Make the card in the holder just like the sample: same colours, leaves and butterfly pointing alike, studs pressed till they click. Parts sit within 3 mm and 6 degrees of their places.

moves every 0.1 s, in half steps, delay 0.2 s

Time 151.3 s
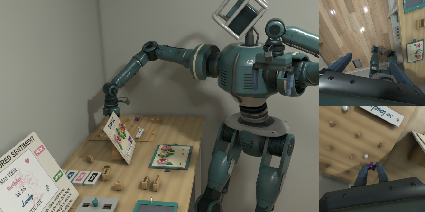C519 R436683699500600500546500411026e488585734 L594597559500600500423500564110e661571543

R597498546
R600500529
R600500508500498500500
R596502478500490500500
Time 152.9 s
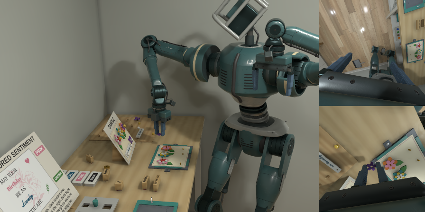C519 R496681671500600500579500438026e486584731 L594597559500600500423500564110e661571543

R526514446500478500500
R518524463502482499500
R511526480502488499500
R504516493
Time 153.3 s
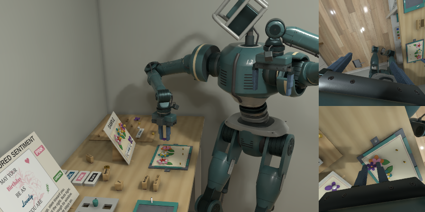C519 R502683658500600500587500451026e490619732 L594597559500600500423500564110e661571543

hold
hold
R500508500
R500514500
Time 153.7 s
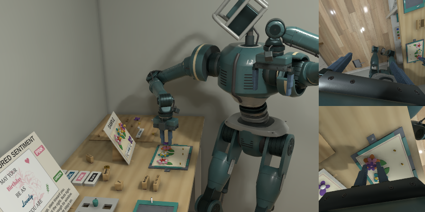C519 R503686655500600500589500455026e491626730 L594597559500600500423500564110e661571543

R500520500
R500520500
R500514500
R500506500500500500510
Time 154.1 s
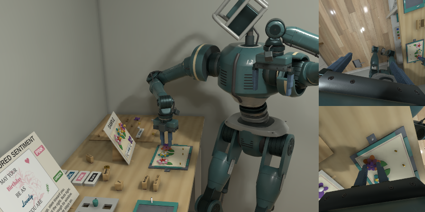C519 R503689655500600500589500455026e492628729 L594597559500600500423500564110e661571543

R500502500500500500507
hold
hold
hold
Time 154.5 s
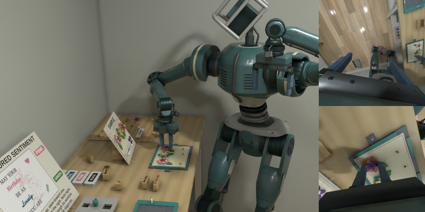C519 R503690655500600500589500455036e492628729 L594597559500600500423500564110e661571543

hold
R500484500
R500468500500502500500
R498466501500514500500
R497472503500528500500
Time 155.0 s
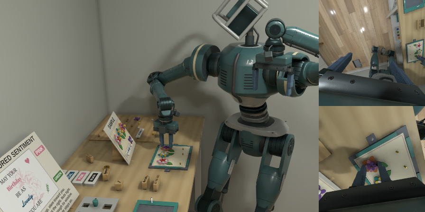C519 R503689655500600500589500455033e492628730 L594597559500600500423500564110e661571543

R490480507500536500500
R483484513500538500500
R480488516498538501500e501466518
R477492519498538501500e501460518
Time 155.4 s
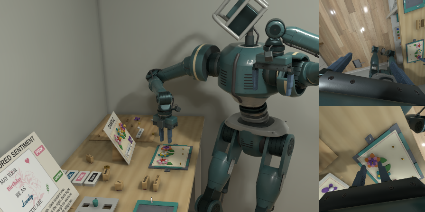C519 R502683656500600500580500440033e491624730 L594597559500600500423500564110e661571543

R475494520500538500500e494448516
R475496520501538502500e491442513
R475498520501538502500e486428502
R475498522500536500500e476390488
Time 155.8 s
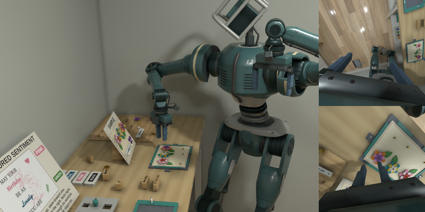C519 R497681660500600500560500420033e490615734 L594597559500600500423500564110e661571543

R473498521500536500500e468360468
R473498521499538502500
R477498519498538501500
R473496521498538501500
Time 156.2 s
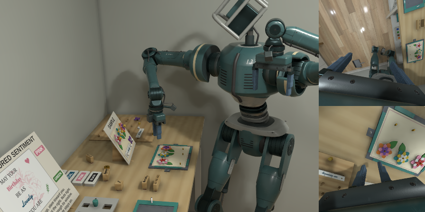C519 R491681665500600500536500407033e486593732 L594597559500600500423500564110e661571543

R474498524500538500500
R476500526500538500500
R478500525501538502500
R478500525501538502500
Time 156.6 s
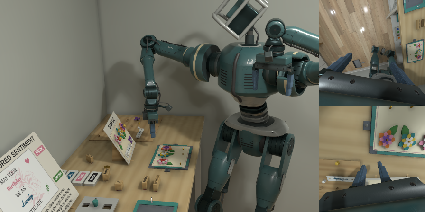C519 R487681668500600500512500401033e485579729 L594597559500600500423500564110e661571543

R481498527500538500500
R481498527500536500500
R481500527500536500500
R483500528500538500500
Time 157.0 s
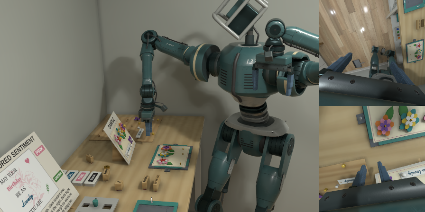C519 R482681674500600500481500402033e487573728 L594597559500600500423500564110e661571543

R483498528498538501500
R483498528499538502500
R486500529501538502500
R486500529500536500500
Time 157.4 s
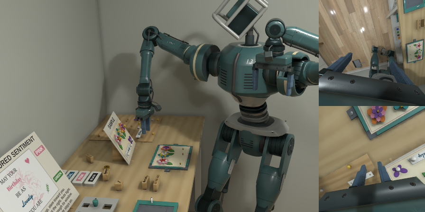C519 R478681680500600500455500411033e489569729 L594597559500600500423500564110e661571543

R486500529500536500500
R486500529500538500500
R488500531500538500500
R488500531500536500500
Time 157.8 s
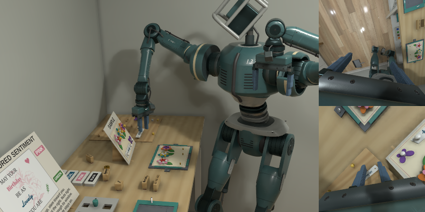C519 R475681686500600500432500427033e491565729 L594597559500600500423500564110e661571543

R490500530500536500500
R491502528501538502500
R491502526501538502500
R490504524498536501500
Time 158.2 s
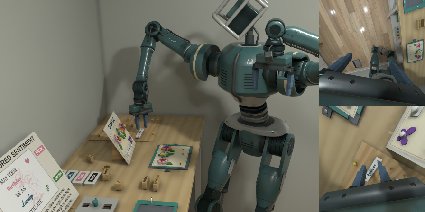C519 R473681692501600500416500445033e493563729 L594597559500600500423500564110e661571543

R490506524498536501500
R492508521500538500500
R493508519500538500500
R494510514500538500500
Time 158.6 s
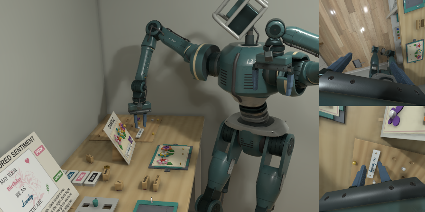C519 R471682698500600499404500474033e494562730 L594597559500600500423500564110e661571543

R495512512500538500500
R497514509500536500500
R498520507501526502500
R499524504501514502500
